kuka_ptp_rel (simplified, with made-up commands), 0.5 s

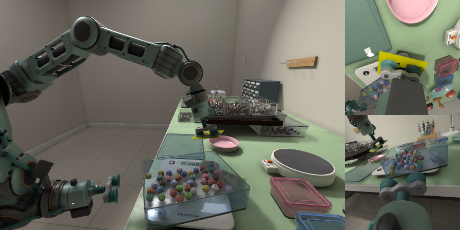R joints 111 -9 30 118 12 94 -12, 549 7 35, 94 35 0, 35 -94 -1, 40. L joints 120 0 10 57 6 -47 60, 758 189 92, 28 -10 -96, 84 -46 29, 0. Torso joints 504. Camera 712 -272 281, -13 96 -26, 99 12 -2

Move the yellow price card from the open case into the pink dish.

R: PTP_REL {A1 0.01, A2 -0.04, A3 -0.09, A4 -0.07, A5 -0.01, A6 -0.09, A7 0.11}
L: PTP_REL {A1 -6.79, A2 6.34, A3 0.95, A4 -10.87, A5 3.24, A6 3.62, A7 6.88}
